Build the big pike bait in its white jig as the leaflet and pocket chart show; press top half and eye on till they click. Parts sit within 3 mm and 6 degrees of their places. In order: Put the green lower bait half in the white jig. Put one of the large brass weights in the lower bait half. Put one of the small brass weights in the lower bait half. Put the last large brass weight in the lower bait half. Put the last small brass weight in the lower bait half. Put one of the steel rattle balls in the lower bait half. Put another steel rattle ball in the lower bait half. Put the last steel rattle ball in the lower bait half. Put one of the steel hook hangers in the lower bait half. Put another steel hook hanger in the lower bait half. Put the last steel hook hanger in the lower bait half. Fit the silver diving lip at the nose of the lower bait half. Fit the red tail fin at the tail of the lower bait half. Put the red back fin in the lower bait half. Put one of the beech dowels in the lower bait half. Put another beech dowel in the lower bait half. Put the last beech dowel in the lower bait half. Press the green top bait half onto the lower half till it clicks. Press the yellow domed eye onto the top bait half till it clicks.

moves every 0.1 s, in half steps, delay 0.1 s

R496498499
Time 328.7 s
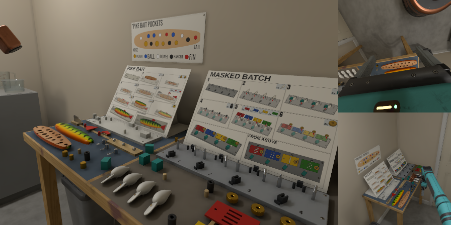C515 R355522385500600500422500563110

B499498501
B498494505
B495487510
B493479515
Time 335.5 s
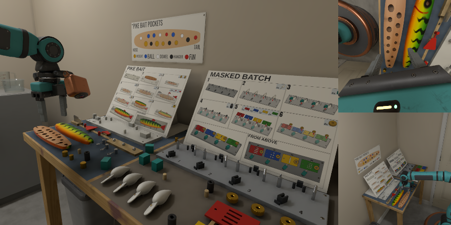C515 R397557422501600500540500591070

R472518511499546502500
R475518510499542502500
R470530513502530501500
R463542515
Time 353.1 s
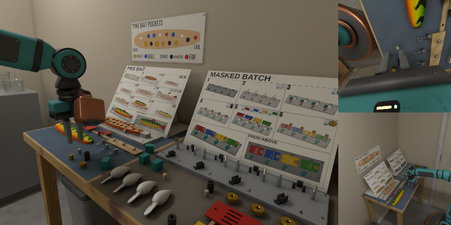C515 R428566392500600501564499576023

R499518467
R500512484
R500506492
R497502495
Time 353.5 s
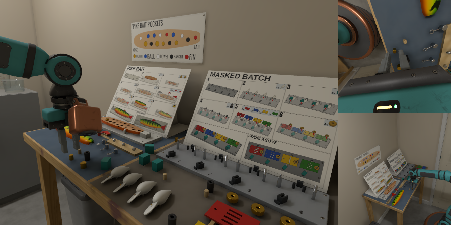C515 R428569386500600500564500576023

hold
hold
hold
R499506498
R499516498
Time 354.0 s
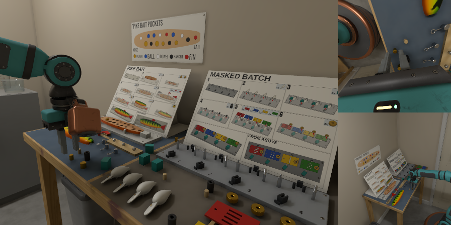C515 R428570386500600500564500576023

R499522498
R498520499
R498512499
R498506499
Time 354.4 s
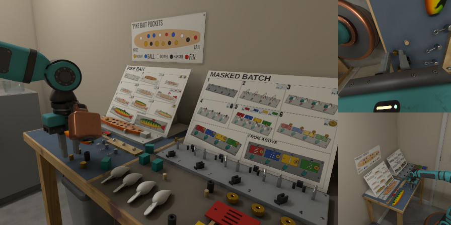C515 R428573386500600500564500576023

hold
hold
R499498498500500500477
hold
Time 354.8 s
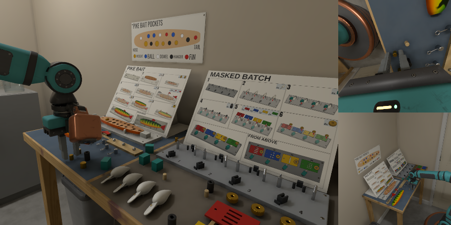C515 R428574386500600500564500576023

hold
hold
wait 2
R498472499
R500448506
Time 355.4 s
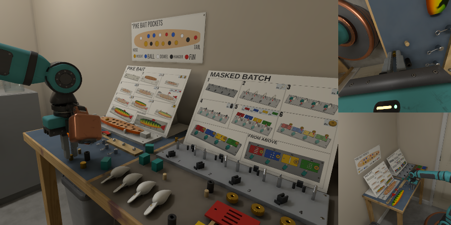C515 R428574386500600500564500576010

R509436536
R519444569
R529464601
R532478614
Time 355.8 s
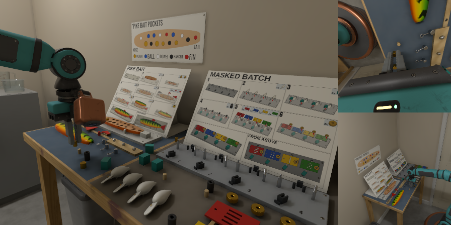C515 R430564394500600499565500576010

R532488618
R532488618
R532488620
R532488618
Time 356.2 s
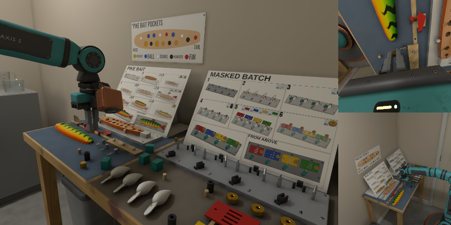C515 R437562418500600499564501576010

R532490620
R532490618
R532490614
R528494605
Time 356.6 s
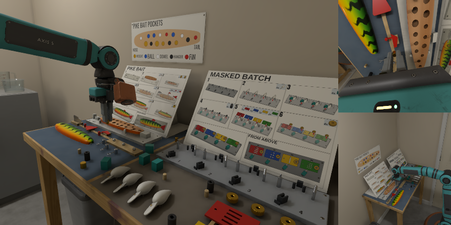C515 R443560439500600499564501576010

R522504580
R515516554
R505520526
R501518511
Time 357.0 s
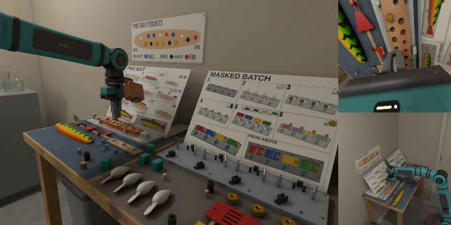C515 R446563451500600499564500576010

R499512502
R499510498
R499506498
hold
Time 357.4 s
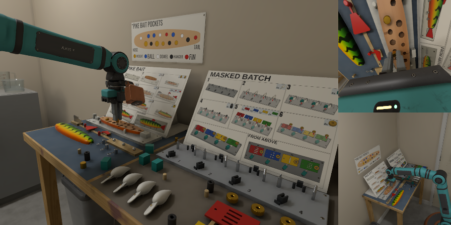C515 R446565451500600500564500576010

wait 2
R499498498
hold
R500500500502498501500
R500502500
R498508499
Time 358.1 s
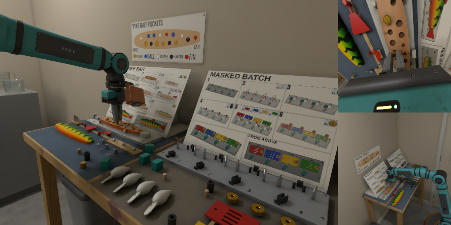C515 R446566452500600500564500577010

R499510498
R499512498
R499508498
R499504498
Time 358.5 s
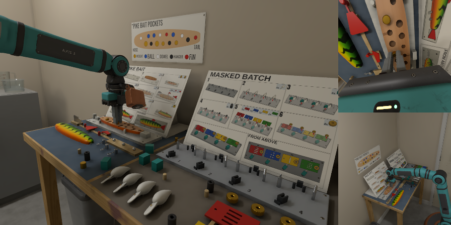C515 R446568451500600500564500577010

hold
R499498498
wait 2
R499498498500500500510
R499498498500500500506
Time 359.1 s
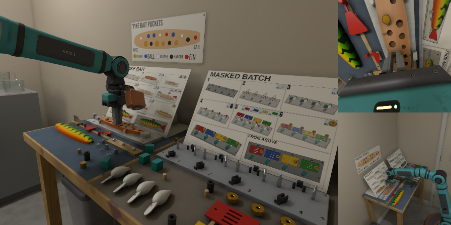C515 R446569451500600500564500577020

hold
R498496499
hold
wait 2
R499470496
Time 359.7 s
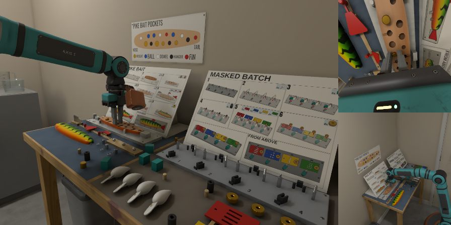C515 R446569452500600500564500577016

R497448487
R496442453
R492462413500500500511
R492484382
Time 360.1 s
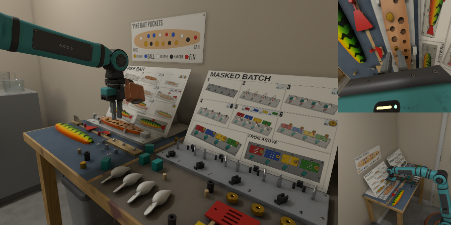C515 R446561445500600500564500577026

R492496369
R490504367
R490504367
R490504367
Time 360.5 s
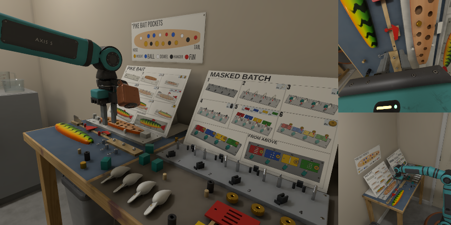C515 R445561425500600501564500577027

R490504367
R492504367
R492504367
R492504367
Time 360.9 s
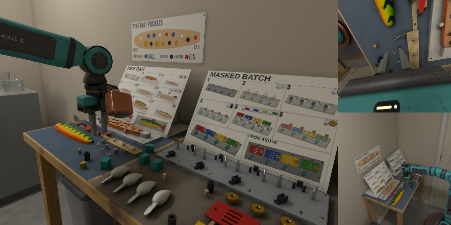C515 R443563402499600501564500577027

R491506371
R492512390
R494520415
R496524447
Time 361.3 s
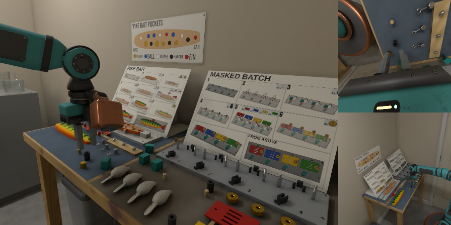C515 R442565380500600501564499577027

R498520468
R498512485
R498506491
hold
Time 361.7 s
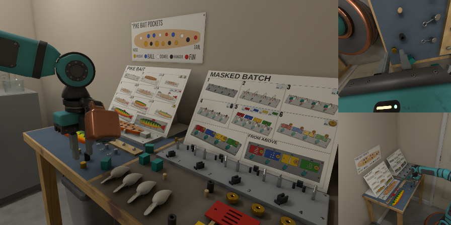C515 R442568376500600500564500577027

hold
hold
R499508498
R497518497
R497528497500502500500
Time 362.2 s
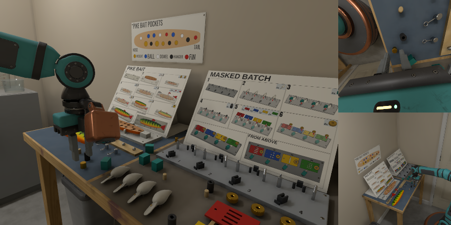C515 R441569375500600500564500577027

R496526499
R498520499
hold
R499502498
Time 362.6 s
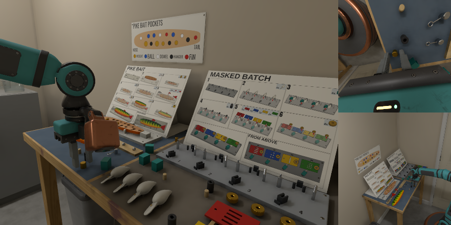C515 R441574376500600500564500577027

hold
R499498498501500498473
hold
hold
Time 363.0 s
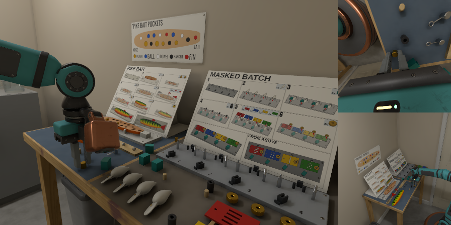C515 R441574375500600500564500577015

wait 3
R498472499
R498448508
R498434539
R499444574
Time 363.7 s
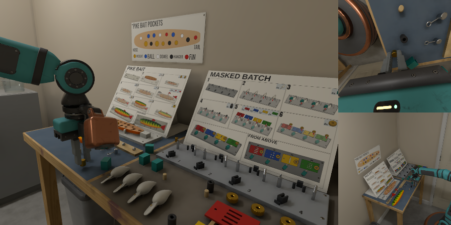C515 R441571376500600500564500576015

R498464607
R499480620
R497488626
R499490626
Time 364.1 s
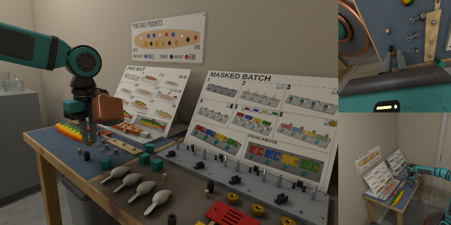C515 R441563392501600499564500576015

R499490628
R497490626
R497490626
R497490626
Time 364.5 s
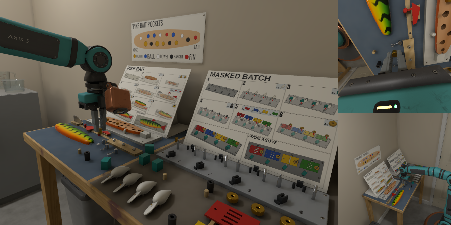C515 R441562417501600499564500576015

R499490626
R499492626
R498492622
R497494613
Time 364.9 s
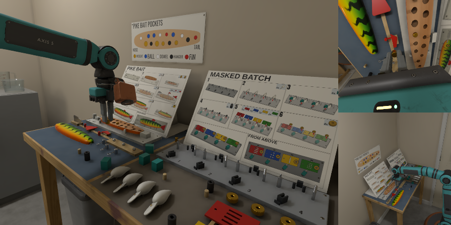C515 R442561437501600500564500576015

R498504586
R499516558
R499522529
R499518512
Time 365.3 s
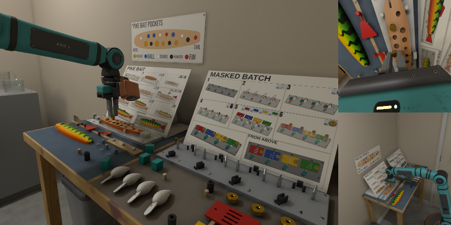C515 R442562455500600500564500577015

R498514501
R498510499
R499506498
R499502498
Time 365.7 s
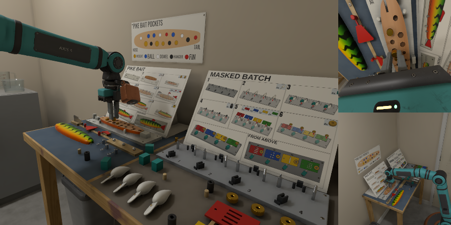C515 R441565456500600500564500577015

R499500498
hold
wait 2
R499498498
R499502498499498502500
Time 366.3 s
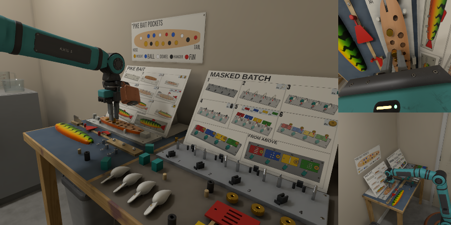C515 R441566456500600500564500577015

R499506498
R498510499
R498510499
R499510498
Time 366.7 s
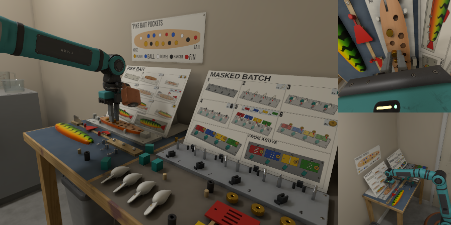C515 R441568456499600500564500577015

R499506498
hold
hold
R499498498500500500510
R499498498500500500506
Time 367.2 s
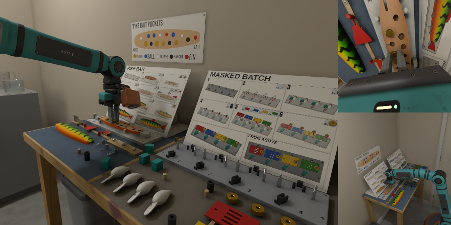C515 R441569456500600500564500577015

hold
hold
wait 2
R499468498
R499438498
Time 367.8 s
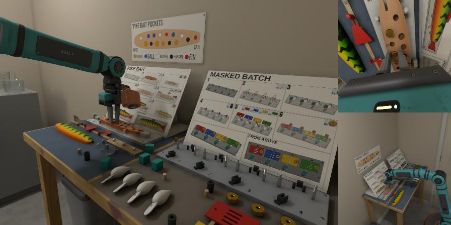C515 R441569456499600500564501577021

R499398498
R502384494501500498500
R512394487500490494500
R523418477497480489492
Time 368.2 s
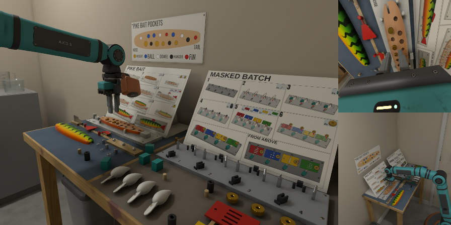C515 R442555456500600500564500577021

R535446468496468484500
R541462461494462482500
R544470458493458480500
R544472458494458478500
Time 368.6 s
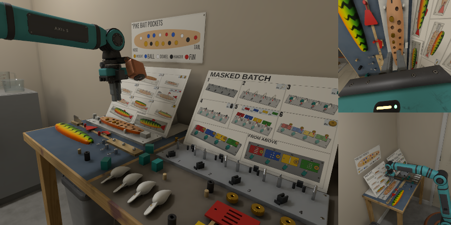C515 R447544451508600498550497586013

R546474459494460478500
R548474459494460478500
R550474460494460478500
R551474464494458478500
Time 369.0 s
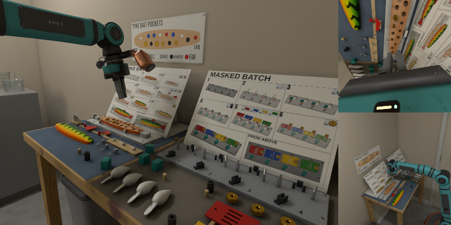C515 R456539444521598498527496596013

R556476469496458478500
R559476472495458480500
R566478478497460479500
R568480485502460478500
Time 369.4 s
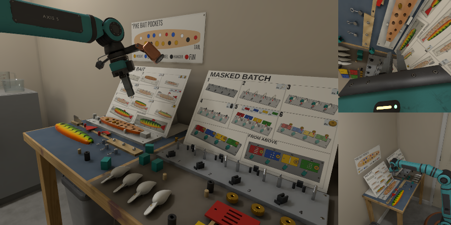C515 R465536439533594501500498600013

R576484494508460479500
R581484499510460480500
R591488508511460480500
R595490515511458480500
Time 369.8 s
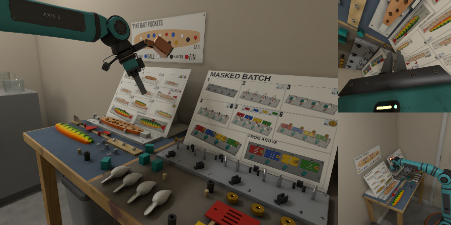C515 R481533437544589515472498596013

R598490520512458478500
R600490521512458478500
R600490523512460478500
R600490523513460481500
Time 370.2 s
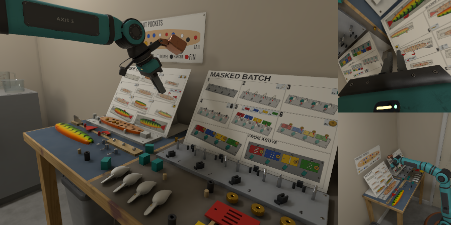C515 R496532440548583530451497587013

R600492523513460481500
R596492520511460480500
R578500517510466484500
R555510511507476489500
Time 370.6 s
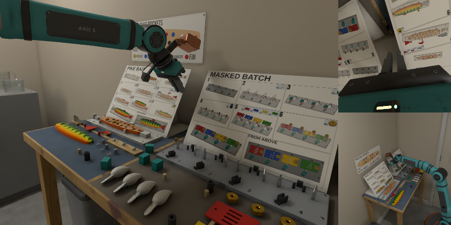C515 R514531444547575547431498572013

R529516506
R512518501503496497500
R502514501
R499508498
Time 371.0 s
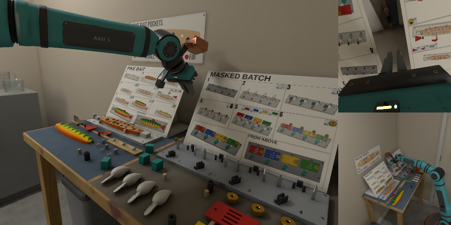C515 R521534446545571554423500564013

R499502498
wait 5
R497496497
hold
hold
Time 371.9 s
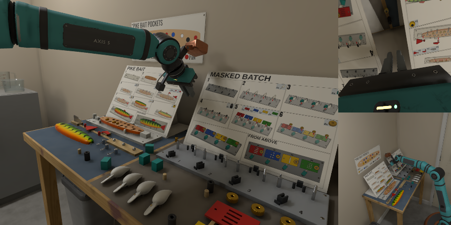C515 R521535446546571554424500564013

R488496507
R479496515
R470496521
R470496521
